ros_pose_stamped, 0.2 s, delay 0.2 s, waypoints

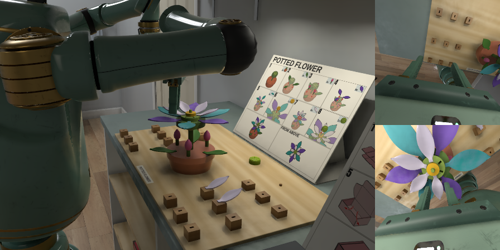R 391 27 177, -5 3 -100, -47 -88 0, 34. L 403 281 230, 1 1 -100, 1 -100 -1, 70. Base. Camera 97 -823 434, 34 88 -32, 93 -36 -1
right_pose: {position: {x: 0.3907, y: 0.0268, z: 0.1767}, orientation: {x: -0.969, y: 0.244, z: 0.028, w: 0.009}}
right_gripper: {position: 0.0343}
left_pose: {position: {x: 0.4032, y: 0.2812, z: 0.2298}, orientation: {x: -1.000, y: -0.007, z: -0.005, w: 0.004}}
left_gripper: {position: 0.0702}
base: {forward: 0.0000, left: 0.0000, turn_left: 0.000}

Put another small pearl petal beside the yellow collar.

right_pose: {position: {x: 0.3977, y: -0.0212, z: 0.2064}, orientation: {x: -0.924, y: 0.382, z: 0.023, w: 0.015}}
right_gripper: {position: 0.0423}
left_pose: {position: {x: 0.4032, y: 0.2808, z: 0.2302}, orientation: {x: -1.000, y: -0.005, z: -0.005, w: 0.008}}
base: {forward: 0.0003, left: 0.0002, turn_left: 0.000}
